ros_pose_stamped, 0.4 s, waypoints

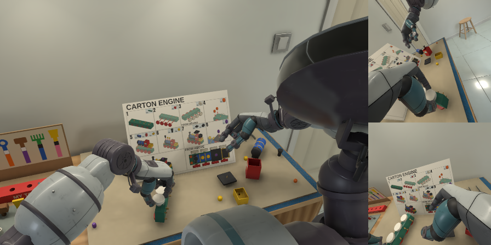R 627 -83 207, -4 75 -66, 97 -14 -22, 34, tips 22 20 154, 21 95 155, 9 55 92. L 550 182 108, 1 -1 -100, -35 94 -2, 19, tips 21 -30 153, 23 -84 155, 9 -55 79. Base. Camera -66 326 822, 78 -28 -56, -33 -94 2
right_pose: {position: {x: 0.6269, y: -0.0831, z: 0.2075}, orientation: {x: -0.718, y: -0.561, z: -0.238, w: 0.337}}
right_gripper: {position: 0.0339}
right_thumb: {thumb_x: 0.0218, thumb_y: 0.0204, thumb_z: 0.1536}
right_index: {index_x: 0.0214, index_y: 0.0949, index_z: 0.1551}
right_middle: {middle_x: 0.0089, middle_y: 0.0545, middle_z: 0.0922}
left_pose: {position: {x: 0.5502, y: 0.1825, z: 0.1083}, orientation: {x: -0.177, y: 0.984, z: -0.007, w: 0.004}}
left_gripper: {position: 0.0190}
left_thumb: {thumb_x: 0.0214, thumb_y: -0.0302, thumb_z: 0.1530}
left_index: {index_x: 0.0227, index_y: -0.0838, index_z: 0.1549}
left_middle: {middle_x: 0.0089, middle_y: -0.0555, middle_z: 0.0791}
base: {forward: 0.0000, left: 0.0000, turn_left: 0.000}

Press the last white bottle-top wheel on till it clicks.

right_pose: {position: {x: 0.6266, y: -0.0832, z: 0.2076}, orientation: {x: -0.718, y: -0.561, z: -0.238, w: 0.337}}
right_thumb: {thumb_x: 0.0220, thumb_y: 0.0211, thumb_z: 0.1537}
right_index: {index_x: 0.0214, index_y: 0.0947, index_z: 0.1551}
right_middle: {middle_x: 0.0089, middle_y: 0.0545, middle_z: 0.0923}
left_pose: {position: {x: 0.5494, y: 0.1818, z: 0.1048}, orientation: {x: -0.177, y: 0.984, z: -0.005, w: 0.007}}
left_gripper: {position: 0.0040}
left_thumb: {thumb_x: 0.0223, thumb_y: -0.0376, thumb_z: 0.1516}
left_index: {index_x: 0.0237, index_y: -0.0767, index_z: 0.1534}
left_middle: {middle_x: 0.0089, middle_y: -0.0547, middle_z: 0.0797}
